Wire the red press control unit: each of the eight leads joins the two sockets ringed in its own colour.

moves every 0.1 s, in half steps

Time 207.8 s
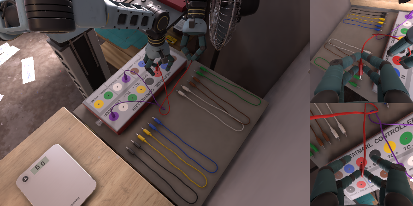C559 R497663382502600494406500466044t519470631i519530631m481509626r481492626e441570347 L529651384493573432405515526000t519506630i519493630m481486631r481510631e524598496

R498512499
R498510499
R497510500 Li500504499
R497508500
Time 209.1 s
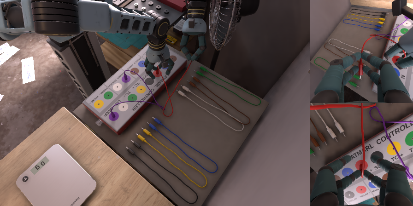C559 R497669382502600494406500467044t519470631i519530631m481509625r481492625e443573348 L529651384493573432405515526000t519506630i519493631m481486631r481510631e524598496

R498520499
hold
L498500499
hold
hold
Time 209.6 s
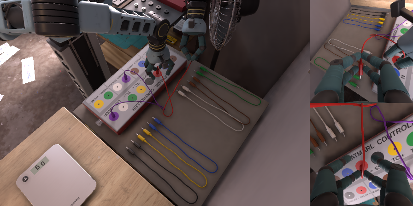C559 R497669382502600495406500467044t519470631i519530631m481509624r481493624e443574348 L529651384493573432405515526000t519506630i519493631m481486631r481510631e524598496

R496508499
R496500499
R496496499
R497494500
hold
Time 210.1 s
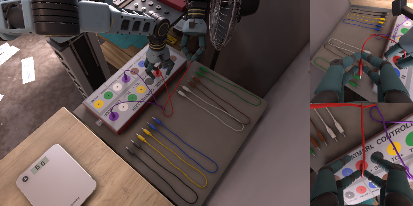C559 R497668382502600494406500467044t519470631i519530631m481509625r481492625e443573347 L529652384493573432405515526000t519506630i519493631m481486631r481510631e524598496

hold
hold
Rm500500498r500499499
Rm500510499r500489500
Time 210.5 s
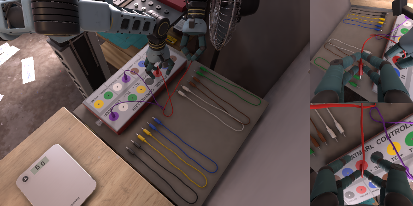C559 R497668382502600494406500466044t519470631i519530631m481509625r481492625e443573348 L529651384493573432405515526000t519506630i519493631m481486631r481510631e524598496

Rm500516503r500483504
Rm500520505r500480505
Rm500520504r500480504
Rm500520502r500480502
